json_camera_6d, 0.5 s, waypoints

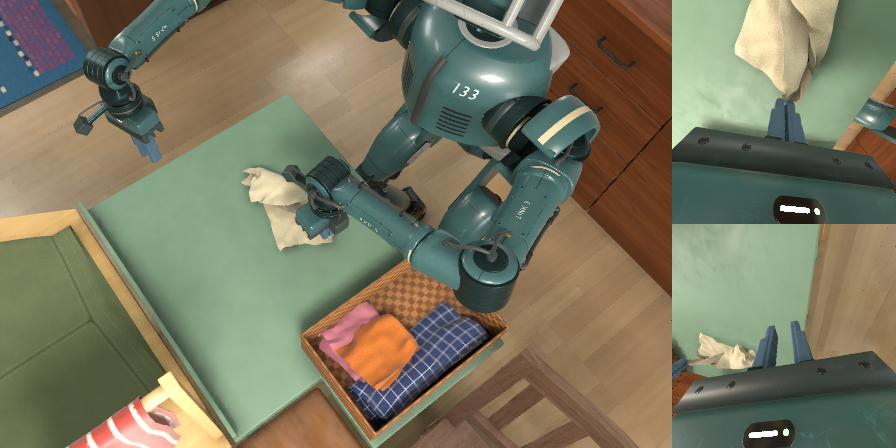R -365 -140 1273, 12 59 80, -78 -44 45, 20. L -20 13 1260, -4 42 91, 79 -55 28, 2. Base. Camera 1212, 4 -42 -91
{"right": {"position": [-0.365, -0.140, 1.273], "rotation": [-0.618, 0.671, -0.409, -0.777, -0.445, 0.445], "gripper": 0.020}, "left": {"position": [-0.020, 0.013, 1.260], "rotation": [-0.614, -0.727, 0.307, 0.789, -0.546, 0.282], "gripper": 0.002}, "base": [0.000, 0.000, 0.000]}

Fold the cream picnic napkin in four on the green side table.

{"right": {"position": [-0.364, -0.141, 1.273], "rotation": [-0.618, 0.671, -0.409, -0.777, -0.445, 0.445], "gripper": 0.020}, "left": {"position": [-0.003, 0.002, 1.254], "rotation": [-0.611, -0.729, 0.309, 0.791, -0.545, 0.278], "gripper": 0.004}, "base": [0.000, 0.000, 0.000]}
